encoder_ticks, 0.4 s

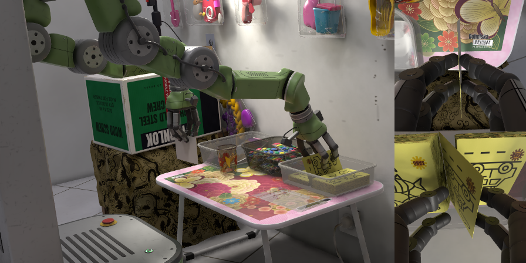R joints -4 16 35 29 18 -63 -69, 685 -148 361, 44 5 -90, 0 100 5, 25, tips 18 -20 147, 18 20 147, -18 20 147, -18 -20 147. L joints 7 -24 83 30 35 -108 27, 476 247 412, 0 0 -100, -100 0 0, 0, tips 18 6 148, 18 -9 149, -18 -6 149, -18 9 149. Torso joints 330. Camera -392 -1365 822, 48 85 -21, 85 -51 -10
1999,2235,2441,2378,2253,1332,1268,25,18,-20,147,18,20,147,-18,20,147,-18,-20,147,2130,1773,2990,2394,2443,819,2359,0,18,6,148,18,-9,149,-18,-6,149,-18,9,149,330

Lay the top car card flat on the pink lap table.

1999,2232,2443,2381,2242,1330,1271,10,18,-12,146,18,11,145,-18,11,145,-18,-11,145,2129,1773,2990,2394,2443,819,2359,0,18,-4,144,18,5,143,-18,6,143,-18,-4,143,330
